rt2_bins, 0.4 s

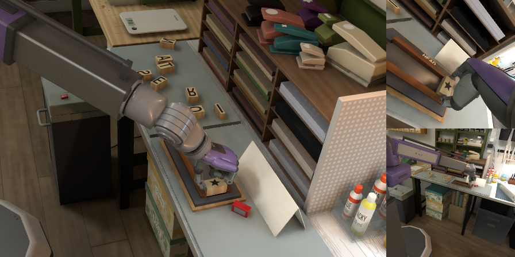R 593 -542 806, 1 -3 -100, 99 -17 1, 24, tips 15 16 122, 15 77 123, 6 33 76, -8 29 69, -17 31 61. Base. Camera 75 -1214 1613, 43 66 -61, 87 -49 8

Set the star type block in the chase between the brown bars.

0 129 127 125 131 128 128 231 127 128 127 128 128 128 128 128 128 128 128 128 128 128 128 128 128 128
